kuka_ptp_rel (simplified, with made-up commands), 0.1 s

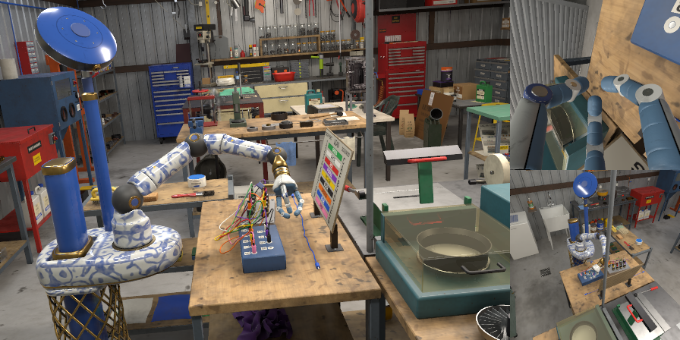R joints -40 62 -65 73 1 61 -76, 641 -123 1083, 8 -79 -60, 30 60 -74, 18, tips 0 -17 146, 15 8 147, -15 8 147. Torso joints 579. Base. Camera 471 -1662 1685, 3 96 -27, 100 -6 -7

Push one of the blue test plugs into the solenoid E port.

PTP_REL {A1 3.58, A2 2.18, A3 3.25, A4 -4.55, A5 -0.28, A6 0.40, A7 -3.93}
GRIP(17.6)
